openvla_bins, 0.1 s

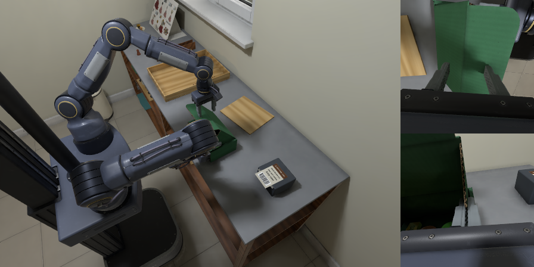R 83 46 1037, 88 -27 38, 46 69 -57, 2. L 29 -100 998, 6 64 77, -87 41 -27, 61. Base. Camera 936, -6 -64 -77

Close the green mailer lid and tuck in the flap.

128 128 128 128 128 128 1 129 133 135 129 130 126 140 128 128 128
